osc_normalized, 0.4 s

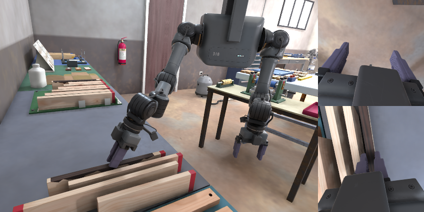R 674 -477 89, 25 -40 -88, -85 -53 0, 18. L 460 53 26, 0 0 -100, 0 -100 0, 94. Base. Camera 1180 -319 489, -93 -4 -35, -7 99 7

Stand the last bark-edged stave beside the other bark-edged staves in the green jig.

[0.003, -0.022, 0.071, 0.000, 0.000, 0.000, 0.99, 0.000, 0.000, 0.000, 0.000, 0.000, 0.000, -1.00, 0.000, 0.000, 0.000]
